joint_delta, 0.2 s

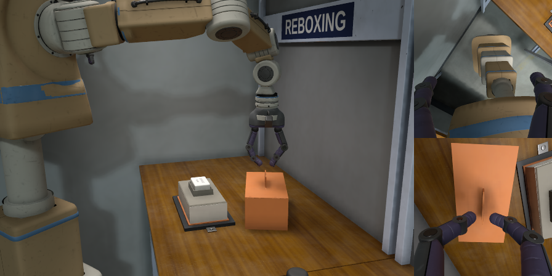R joints 101 54 -123 73 -69 13 -10, 408 -497 151, -1 0 -100, -50 87 1, 18, tips 0 -18 146, 0 17 145. L joints 134 12 -86 112 -84 45 -76, 266 100 424, 0 0 -100, 0 -100 0, 126, tips 0 75 146, 0 -74 147. Torso joints 667. Base. Camera -473 -967 459, 77 59 -24, 60 -80 -2

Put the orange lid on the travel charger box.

R499501500504501495502503t500499501i500502501 L500499500499500500500500 B500500500
